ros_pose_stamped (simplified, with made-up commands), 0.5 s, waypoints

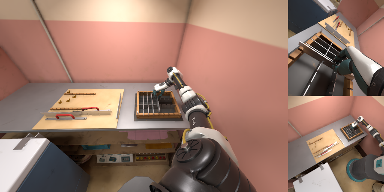R 426 -601 95, 7 7 -100, 69 72 10, 0, tips 15 39 124, 23 53 125, 6 53 125, -10 42 57, -22 41 52. Base. Head -45 38. Camera 66 -68 630, 53 -56 -64, -71 -70 2
pose: {position: {x: 0.4256, y: -0.6007, z: 0.0945}, orientation: {x: 0.374, y: 0.926, z: 0.046, w: 0.019}}
gripper: {position: 0.0000}
thumb: {thumb_x: 0.0147, thumb_y: 0.0389, thumb_z: 0.1239}
index: {index_x: 0.0233, index_y: 0.0533, index_z: 0.1255}
middle: {middle_x: 0.0059, middle_y: 0.0534, middle_z: 0.1252}
ring: {ring_x: -0.0104, ring_y: 0.0423, ring_z: 0.0573}
little: {little_x: -0.0218, little_y: 0.0414, little_z: 0.0522}
base: {forward: 0.0000, left: 0.0000, turn_left: 0.000}
head: {pan: -0.794, tilt: 0.665}

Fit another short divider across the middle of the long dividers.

pose: {position: {x: 0.4259, y: -0.6006, z: 0.0824}, orientation: {x: 0.370, y: 0.928, z: 0.045, w: 0.019}}
thumb: {thumb_x: 0.0160, thumb_y: 0.0446, thumb_z: 0.1219}
index: {index_x: 0.0228, index_y: 0.0496, index_z: 0.1242}
middle: {middle_x: 0.0065, middle_y: 0.0512, middle_z: 0.1238}
ring: {ring_x: -0.0106, ring_y: 0.0417, ring_z: 0.0579}
little: {little_x: -0.0214, little_y: 0.0410, little_z: 0.0525}
base: {forward: 0.0004, left: 0.0002, turn_left: 0.000}
